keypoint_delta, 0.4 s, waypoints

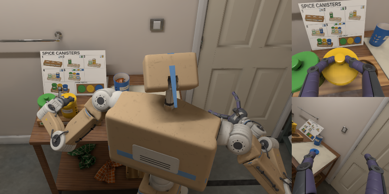R 391 1082 1071, -46 7 89, 79 -43 44, 126, tips 0 -74 146, 0 74 147. L -448 1269 1291, 5 53 85, 100 0 -6, 21, tips 0 18 145, 0 -20 146. Base. Camera 1457, 1 70 72, 100 -1 0

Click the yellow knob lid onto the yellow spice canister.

R501500499500500501500500501 L500505498486500502515500500t500477489i500536481 B500500500
